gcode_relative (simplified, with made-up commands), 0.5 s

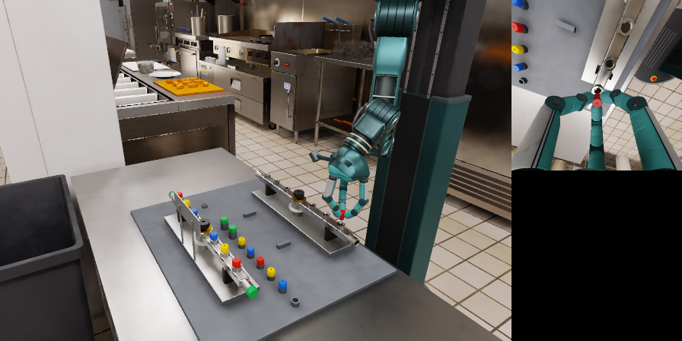R 390 204 128, 6 4 -100, -99 12 -5, 11, tips 0 -14 151, 13 7 152, -12 7 151. Base. Camera 937 762 571, -44 -80 -41, -88 48 0

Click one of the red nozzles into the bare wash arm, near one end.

G91 G1 X1.0 Y-0.4 Z-8.9 A-1.8 B-0.1 C0.0 S0.0
M100 (index) -1.0 0.0 -0.1
